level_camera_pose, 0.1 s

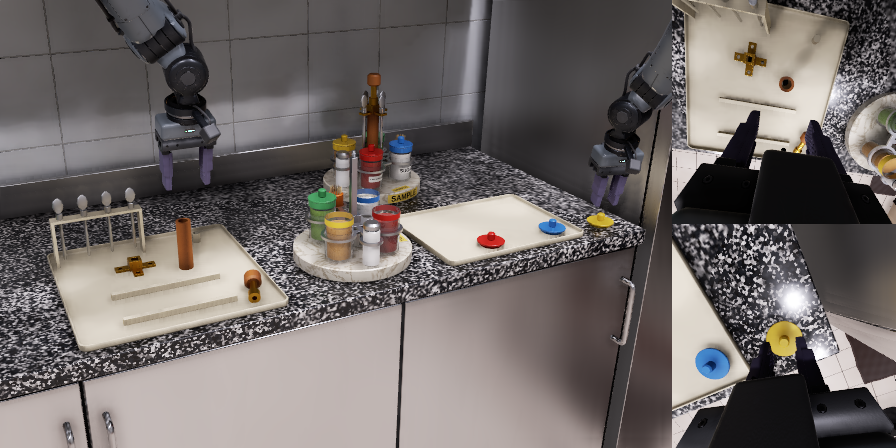R 585 620 1593, -4 98 20, 98 0 20, 30. L -264 481 1327, -9 98 19, 90 0 44, 59. Base. Camera 1522, 0 39 92, 100 -1 0
R646655648496598520598500520030 L434620582491598519590500544059 B500500500

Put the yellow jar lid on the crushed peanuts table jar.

R646657648
